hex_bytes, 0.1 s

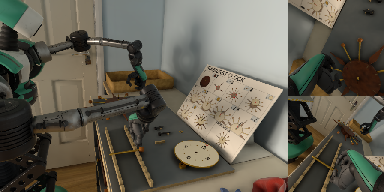R -18 388 597, -1 100 -1, -30 1 95, 8, tips 17 31 107, 18 63 108, 7 43 74, -10 40 66, -22 39 59. L -53 331 1031, -52 83 20, -85 -51 -12, 7, tips 17 -31 107, 18 -63 108, 7 -44 74, -10 -40 66, -21 -39 60. Base. Camera 457, 1 34 94, 100 -3 0

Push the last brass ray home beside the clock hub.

7FA7FC83B7F28097F9EAE800800800800800800800800800800800800800800800800800800800800800EB0800800800800800800800800800800800800800800800800800800
